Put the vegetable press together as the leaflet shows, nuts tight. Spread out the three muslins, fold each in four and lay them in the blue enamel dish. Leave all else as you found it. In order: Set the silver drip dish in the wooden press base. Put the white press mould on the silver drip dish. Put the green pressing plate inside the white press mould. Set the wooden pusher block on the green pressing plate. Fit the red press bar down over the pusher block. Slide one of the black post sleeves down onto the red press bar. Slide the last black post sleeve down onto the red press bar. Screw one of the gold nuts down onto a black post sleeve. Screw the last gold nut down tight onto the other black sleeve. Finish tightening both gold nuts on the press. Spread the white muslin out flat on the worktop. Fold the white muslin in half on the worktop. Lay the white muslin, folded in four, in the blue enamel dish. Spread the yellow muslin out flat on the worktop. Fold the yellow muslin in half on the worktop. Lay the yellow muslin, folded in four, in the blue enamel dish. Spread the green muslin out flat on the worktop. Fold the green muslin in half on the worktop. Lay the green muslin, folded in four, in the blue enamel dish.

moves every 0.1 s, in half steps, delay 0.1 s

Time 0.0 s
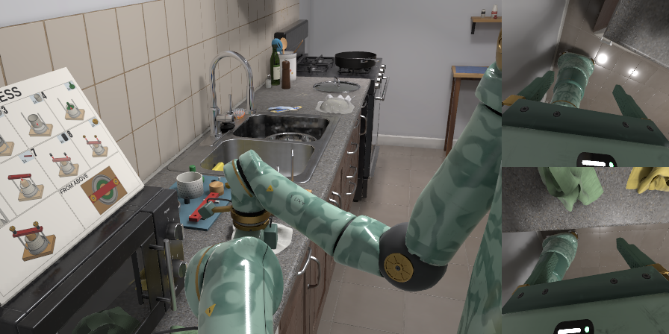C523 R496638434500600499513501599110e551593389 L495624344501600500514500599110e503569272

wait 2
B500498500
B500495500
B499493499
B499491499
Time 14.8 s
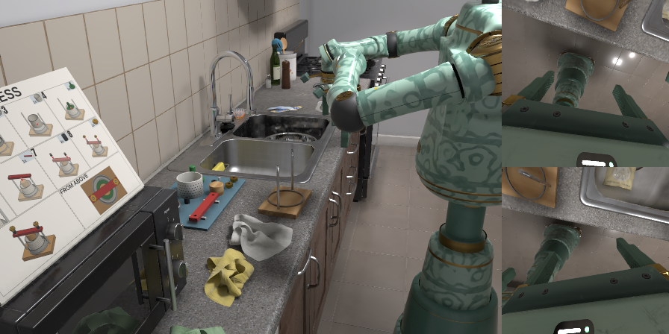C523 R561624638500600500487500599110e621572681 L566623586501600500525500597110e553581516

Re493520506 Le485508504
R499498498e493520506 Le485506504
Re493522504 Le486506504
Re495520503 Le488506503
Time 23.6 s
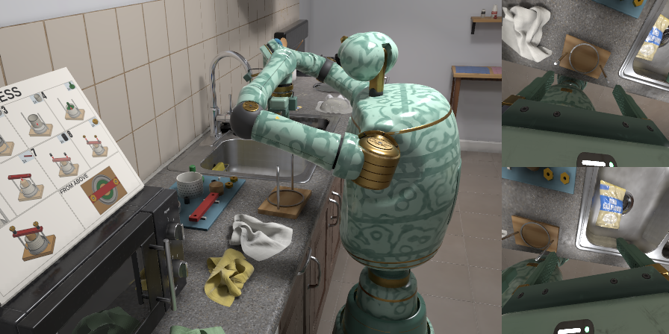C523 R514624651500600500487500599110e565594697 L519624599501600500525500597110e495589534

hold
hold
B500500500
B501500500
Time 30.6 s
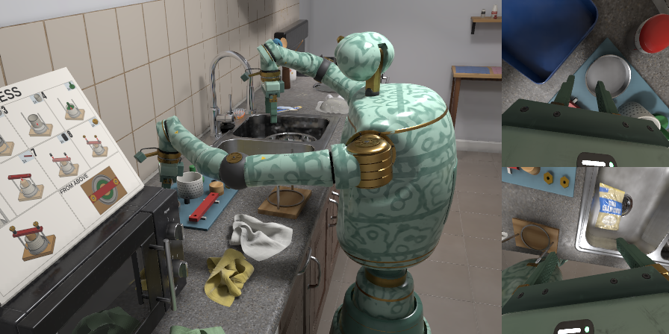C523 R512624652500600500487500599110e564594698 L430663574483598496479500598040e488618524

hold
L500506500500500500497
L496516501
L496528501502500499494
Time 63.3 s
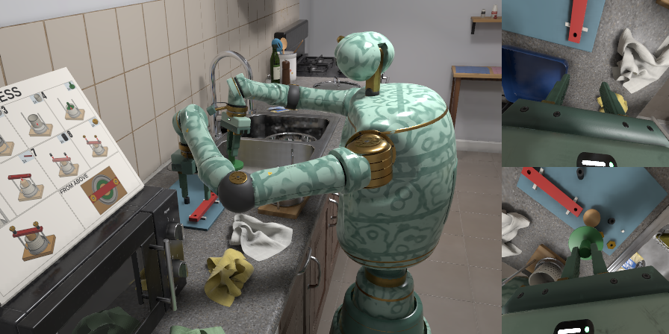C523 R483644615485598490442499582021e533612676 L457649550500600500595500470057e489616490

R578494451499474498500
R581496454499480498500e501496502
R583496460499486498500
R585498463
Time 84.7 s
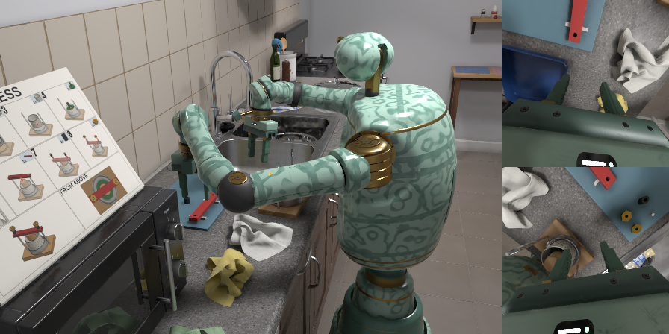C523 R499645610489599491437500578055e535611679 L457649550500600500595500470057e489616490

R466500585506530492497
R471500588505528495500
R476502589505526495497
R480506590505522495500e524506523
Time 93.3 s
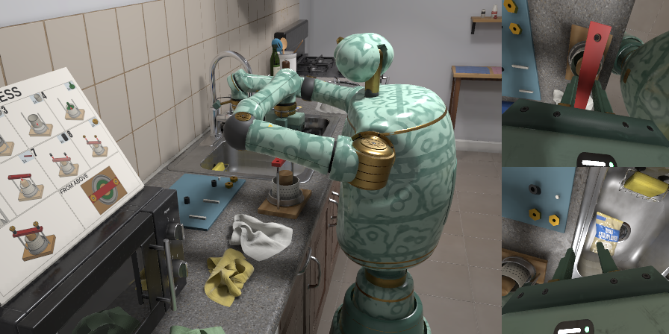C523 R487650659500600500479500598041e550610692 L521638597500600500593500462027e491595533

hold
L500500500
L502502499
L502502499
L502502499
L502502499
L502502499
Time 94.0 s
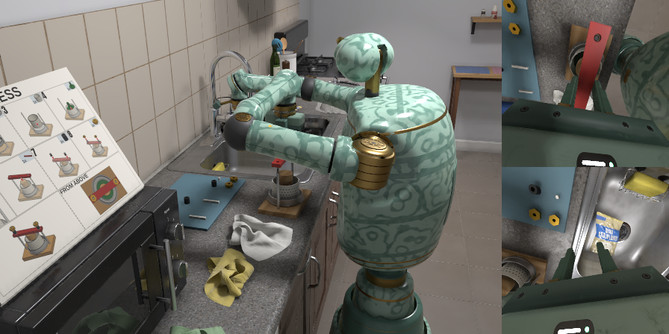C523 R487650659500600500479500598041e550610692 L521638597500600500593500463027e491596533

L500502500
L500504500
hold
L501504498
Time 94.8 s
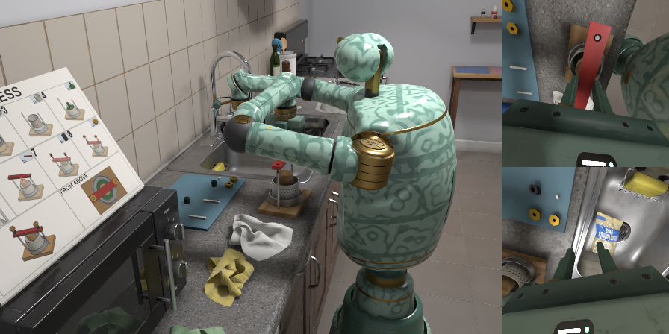C523 R487650659500600500479500598041e550610692 L521640597500600500593500463027e491597533

L500508500
L500508500
L502508499
L502508499
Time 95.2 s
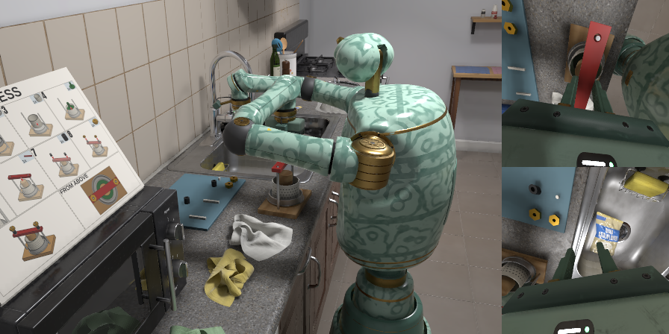C523 R487650659500600500479500598041e550610692 L521642597500600500593500462027e490599533

L502508499
L502508499
L499508498
L499508498
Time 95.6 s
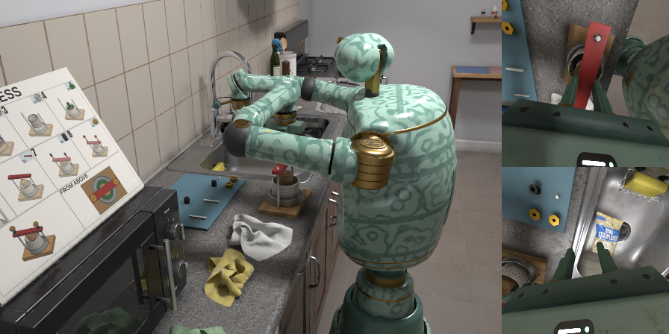C523 R487650659500600500479500598041e550610692 L522644597500600500593500462027e490601533

L500508500
L502508499
L502508499
L500508500
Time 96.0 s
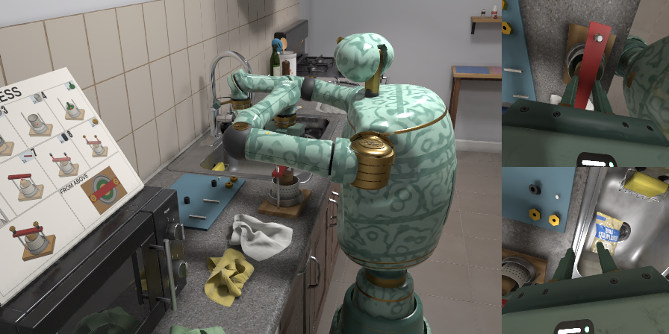C523 R487650659500600500479500598041e550610692 L522647597500600500593500462027e490602533

L500508500
L502508499e501514502
L502508499
L502508499
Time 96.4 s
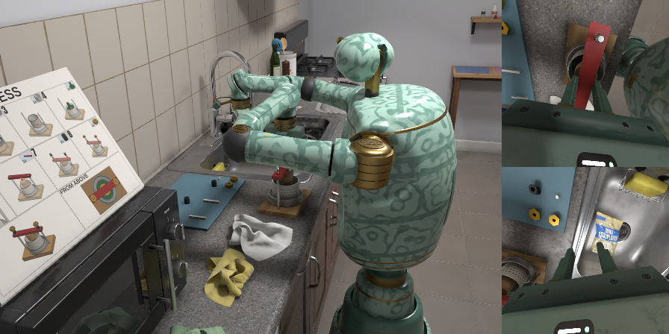C523 R487649659500600500479500598041e550610692 L521649597500600500593500463027e490605533

L501508498
L500508500
L500508500
L502508499
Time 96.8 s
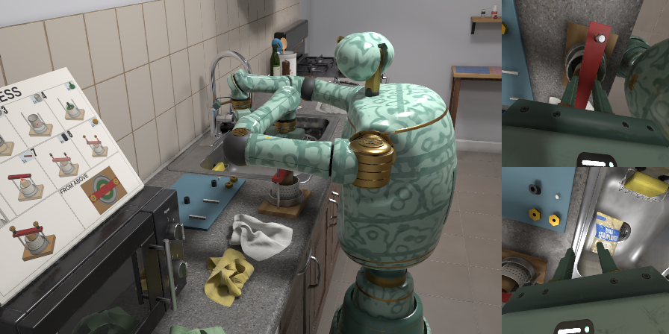C523 R487650659500600500479500598041e550610692 L521651597500600500593500463027e490607533

L502508499
L502508499
L502498499
hold
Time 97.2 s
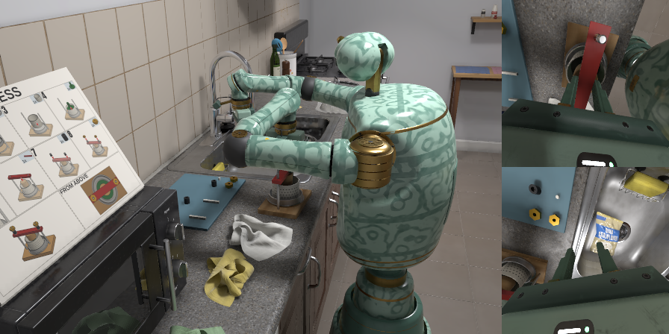C523 R487649659500600500479500598041e550610692 L522652597500600500593500463027e490607533

L500500500
hold
hold
hold
L499500498500500500515
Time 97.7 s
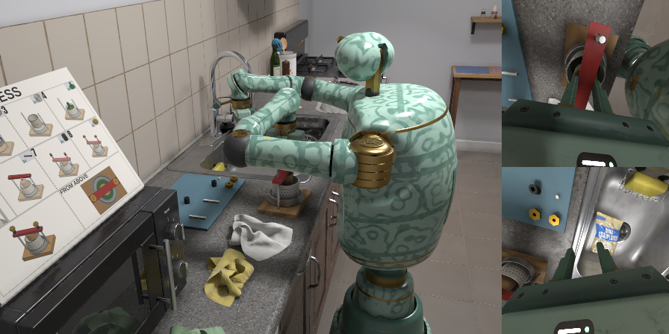C523 R487650659500600500479500598041e550610692 L522652597500600500593500463027e490607533

hold
hold
hold
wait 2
L502478499
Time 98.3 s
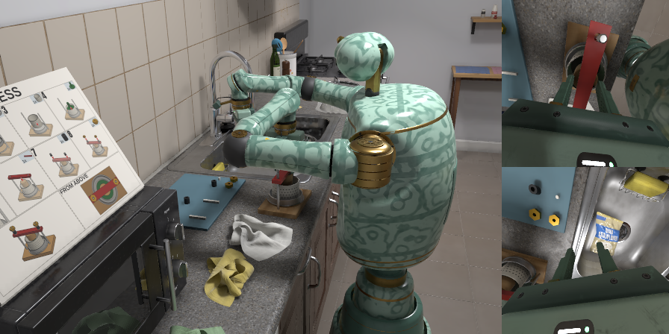C523 R487650659500600500479500598041e550610692 L521652597500600500593500463042e490607533

L499456502
L476444510
L447446518
L422462525e502488501
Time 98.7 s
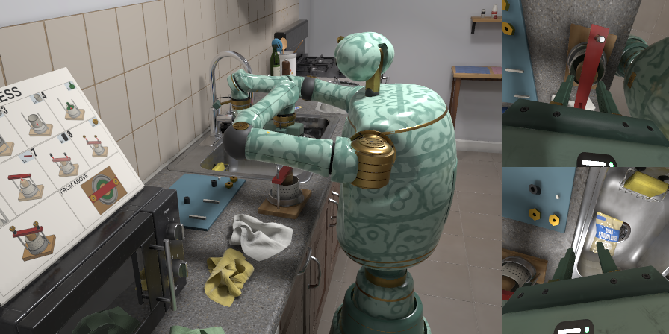C523 R487649659500600500479500598041e550610692 L519644598500600500593500462042e490601533

L412478527500496500500e501504504
L419494523504482501500e498514501
L432504516509470502500e496516491
L440508507511466501500e494518483
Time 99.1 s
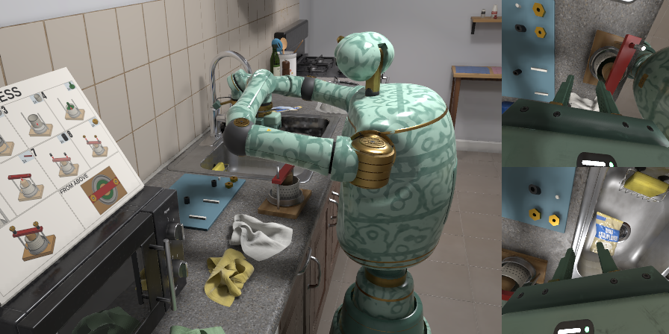C523 R487650659500600500479500598041e550610692 L501639604501600502596500470042e490601533

L442510501511464501500e493520479
L446516498511464501500e492524477
L447518493509464502500e492524477
L448520491508464500500
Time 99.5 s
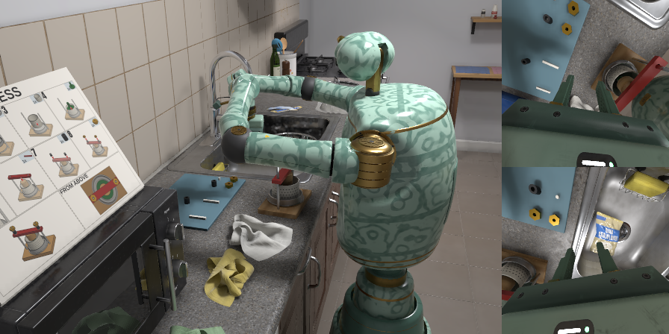C523 R487650659500600500479500598041e550610692 L490641604499600508600501493042e489604530

L446520491510464499500
L444520492511466501500
L442522492511466501500
L434522494509464502500
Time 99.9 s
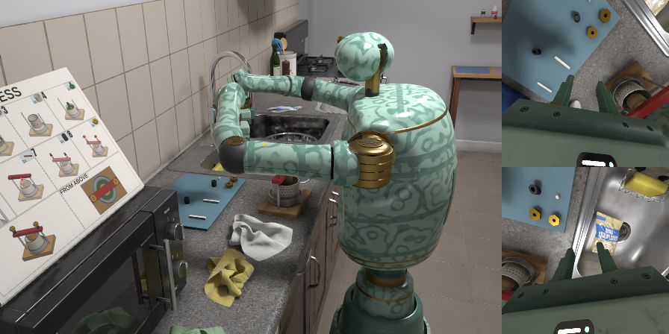C523 R487649659500600500479500598041e550610692 L478646602496599514598501519042e488609525

L426522494507464502500
L420524494505464505500
L416526495505464505500
L417528497505464505500
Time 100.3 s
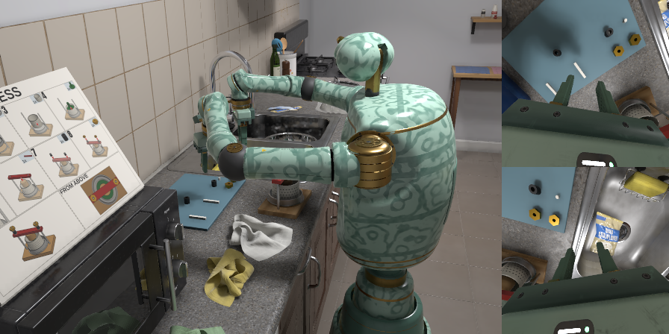C523 R487650659500600500479500598041e550610692 L460652601490598517588500548042e488613525

L423534497505464505497
L435542498505464505500
L452546500505468505500
L473550499503480505500
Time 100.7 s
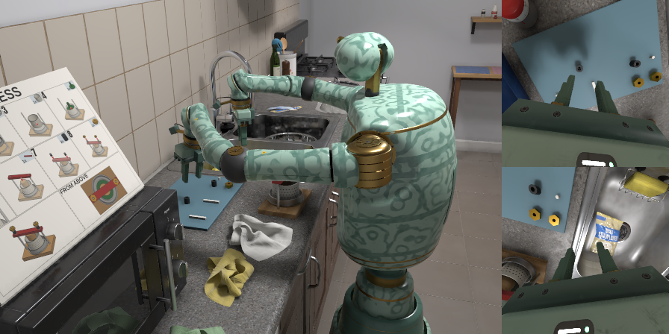C523 R487650659500600500479500598041e550610692 L446659600484597517574500567039e489616528

L488546501503492503500
L496528501
L501508502
hold
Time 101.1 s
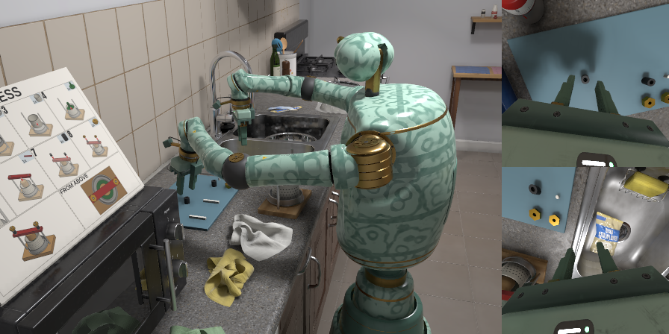C523 R487650659500600500479500598041e550610692 L442668600481597517568500574039e489621529

hold
L502506499500500500497
L504516499500500500494
L504526499
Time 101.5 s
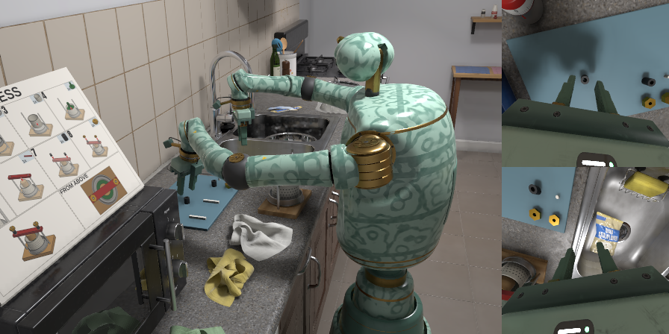C523 R487650659500600500479500598041e550610692 L442669601481597517568500574033e489622529

L504530499
L502528499
L504520501
L502508499
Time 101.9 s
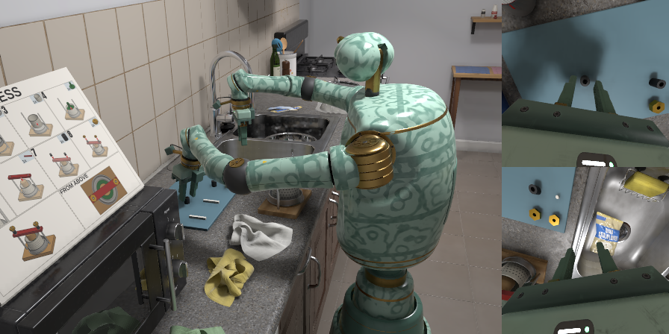C523 R487650659500600500479500598041e550610692 L442675601481597517568500574033e490624529

L502502499
hold
hold
L500498500499500498467
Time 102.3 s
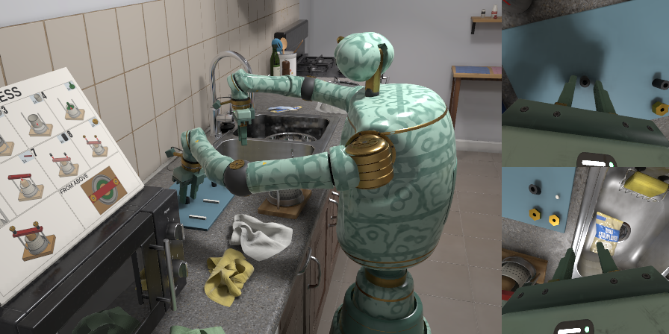C523 R487650659500600500479500598041e550610692 L443676601481597517568500574033e490625529

hold
hold
hold
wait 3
L502492499
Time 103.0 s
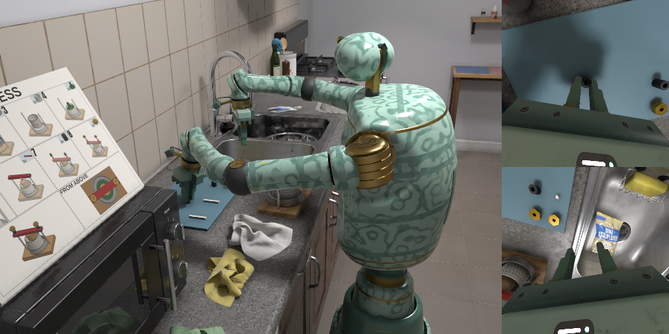C523 R487650659500600500479500598041e550610692 L442676601482597517568500574016e490625530

L502484499
L502480499
L502482499
L502482499
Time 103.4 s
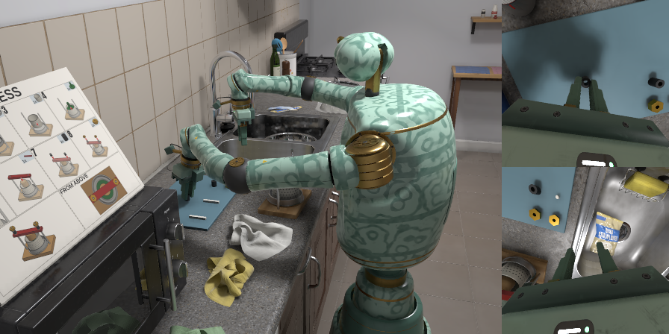C523 R487650659500600500479500598041e550610692 L443673601481597517568500574016e490624529

L500484500
L500488500
hold
L502498499
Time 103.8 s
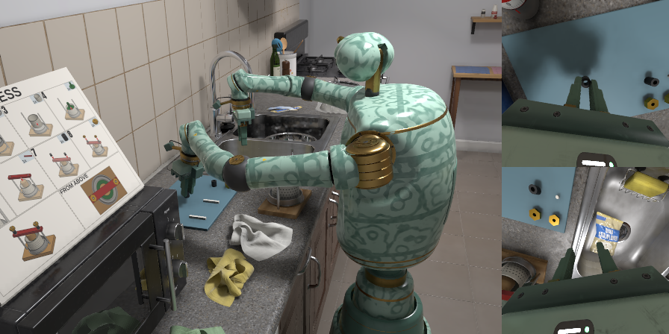C523 R487650659500600500479500598041e550610692 L442671601482597517568500574016e490622529

hold
L502496499
L508482500501504502500
L516466500501508502500
L530448503500514500500
L541436508499520498500
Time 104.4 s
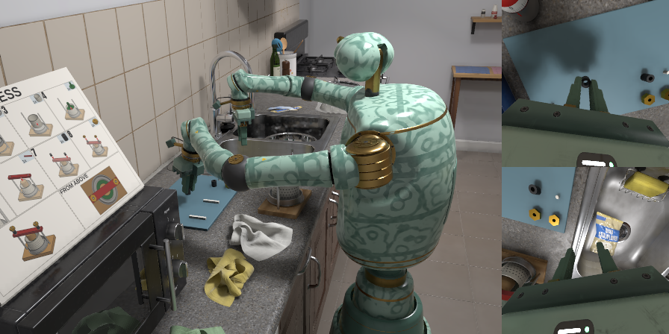C523 R487650659500600500479500598041e550610692 L445666601481597518571500571016e489620527

L553432513498524499500
L560438517498526501500
L566446522500528500500
L571450525499528498500
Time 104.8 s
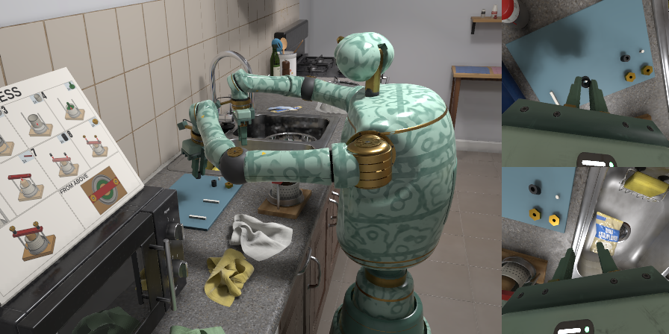C523 R487650659500600500479500598041e550610692 L454654603484597520581501559016e488615526

L573456526499528498500
L575458528499526498500
L577462527499526498500
L577466525500526500500
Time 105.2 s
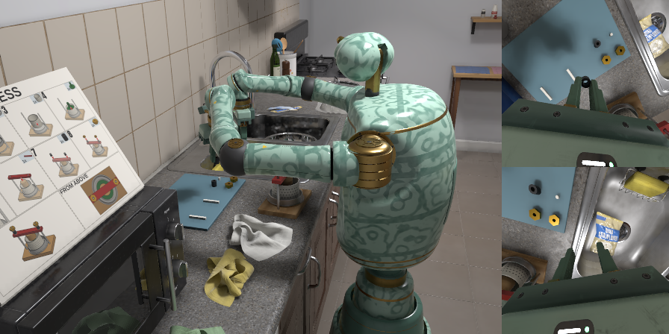C523 R487650659500600500479500598041e550610692 L469644609489597523591500542016e488610528

L578472523500528500500
L582476520500528500500
L583480518499524498500
L585482515499520498500
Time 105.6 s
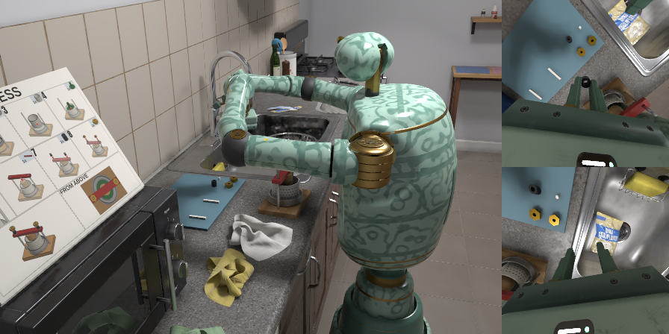C523 R487650659500600500479500598041e550610692 L486638614493597525597501523016e489605531

L585484515500518500500
L584486513500518500500e509494525
L587488508499520498500e509496525
L585490502499520498500
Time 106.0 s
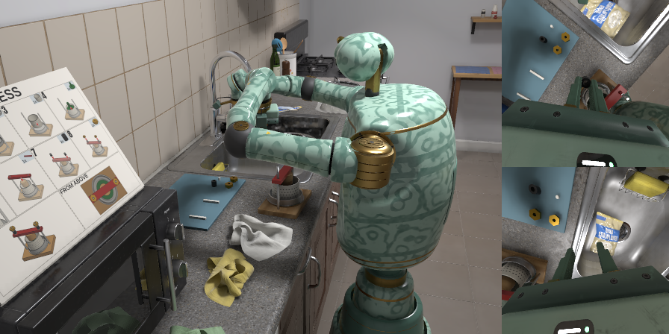C523 R487650659500600500479500598041e550610692 L506634617498597525600501507016e491602537

L585494492500516500500
L583500485500512500500
L565506481499508498500
L543510484
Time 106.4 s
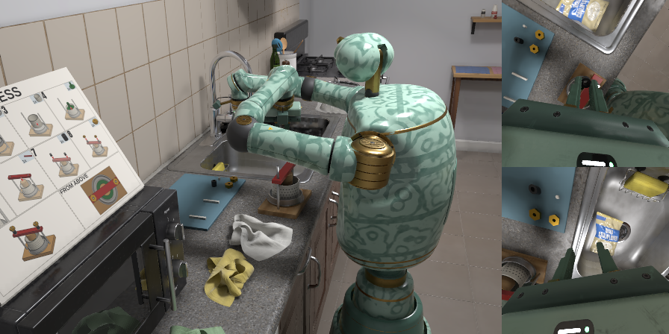C523 R487649659500600500479500598041e550610692 L522633616500597525600501497016e493599539

L522508490
L507504496500500500500
hold
hold
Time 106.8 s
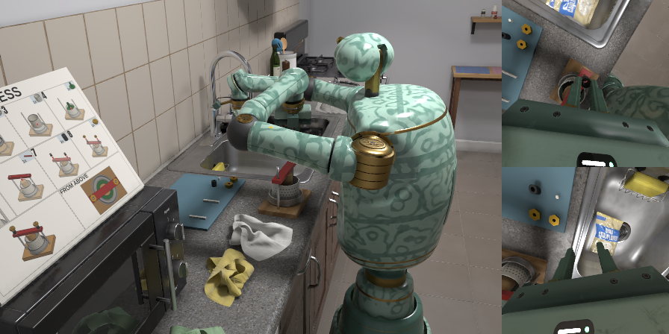C523 R487650659500600500479500598041e550610692 L528635614501597525600500495016e493599539

hold
hold
hold
L499498498
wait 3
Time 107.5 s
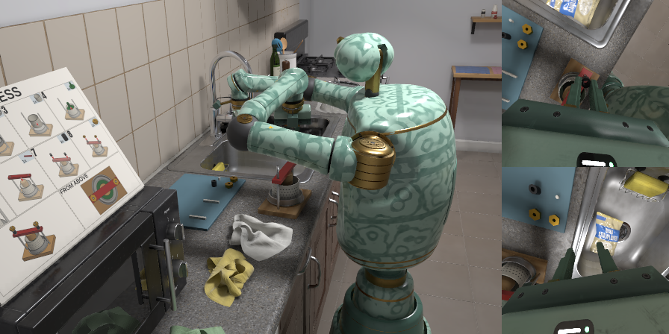C523 R487650659500600500479500598041e550610692 L528635614501597525600500495016e493599539

L502500499
L502502501
L502504501
L502506499
L502506499
L502504499
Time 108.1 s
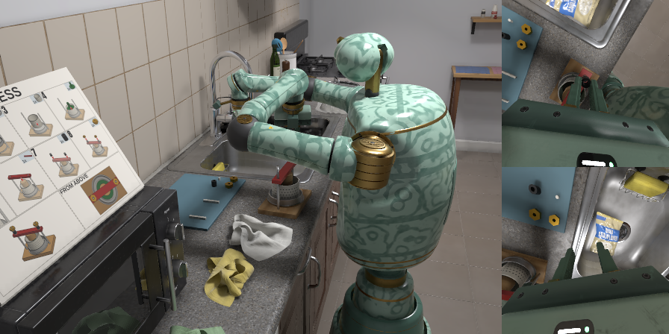C523 R487650659500600500479500598041e550610692 L528636614501597525600500495016e493599539

L502504499e501510504
L502504499
L502504499
L499504498
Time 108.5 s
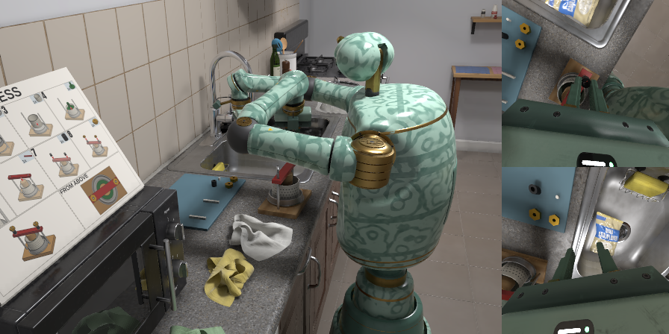C523 R487650659500600500479500598041e550610692 L528637614501597525600500495016e493601540

L500504500
L500504500
L502500499
hold
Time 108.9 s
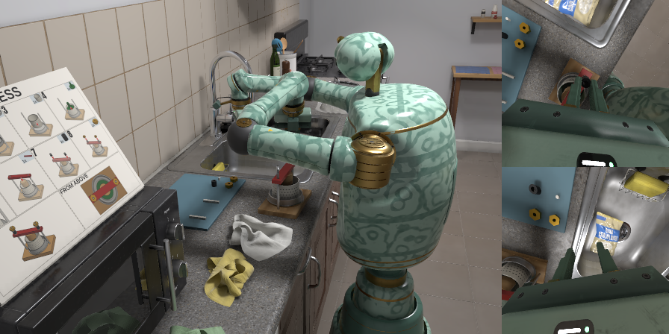C523 R487650659500600500479500598041e550610692 L528638614501597525600500495016e492602540

L500496500
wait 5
L502500499
hold
L501502498
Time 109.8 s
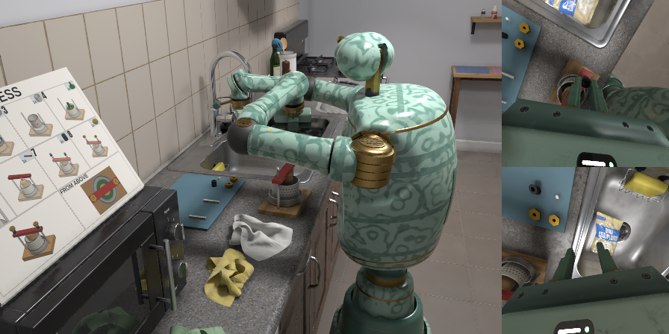C523 R487650659500600500479500598041e550610692 L528638614501597525600500495016e492601540

hold
L502502499
L502502499
L502504499
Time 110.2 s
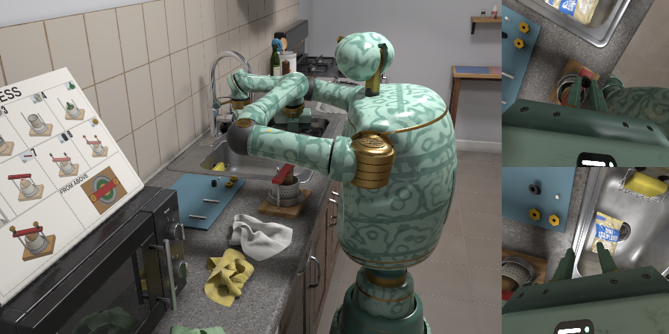C523 R487650659500600500479500598041e550610692 L528638614501597525600500495016e492602539

L500504500
L500506500
L502506499
L502508499
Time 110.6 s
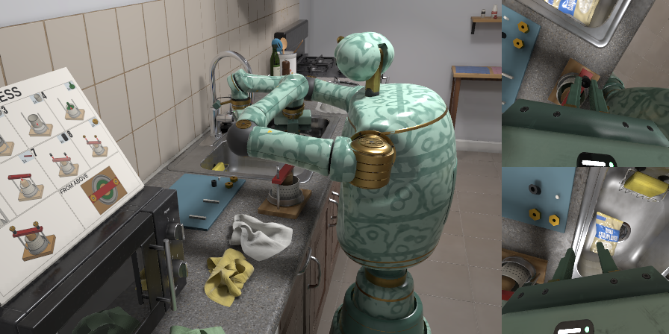C523 R487650659500600500479500598041e550610692 L528639614501597525600500495016e492602539

L502508499
L502508499
L501508498
L499510498
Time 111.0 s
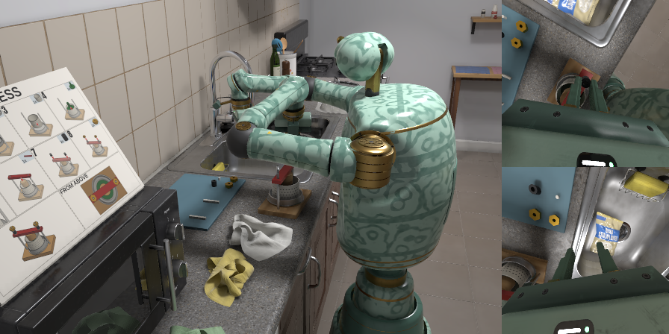C523 R487650659500600500479500598041e550610692 L528641614501597525600500495016e492604539

L500510500
L500508500
L502508499
L502508499
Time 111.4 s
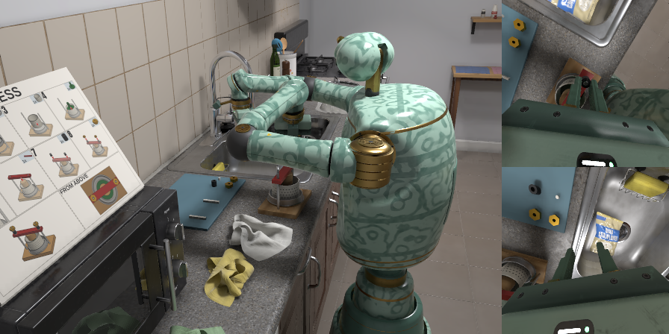C523 R487650659500600500479500598041e550610692 L528643614501597525600500495016e492605539

L502508499
L500508500
L500508500
L500508500
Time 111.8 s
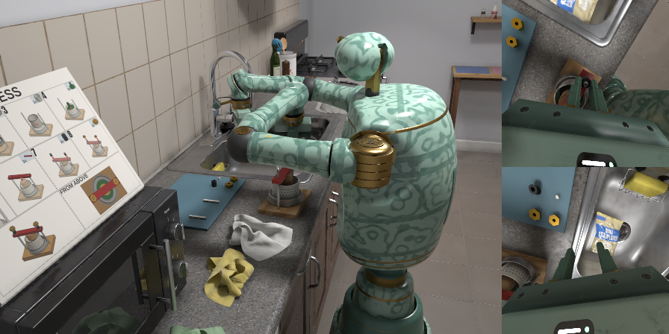C523 R487650659500600500479500598041e550610692 L528645614501597525600500495016e492607539

L502508499
L502508499
L502510499
L500510500
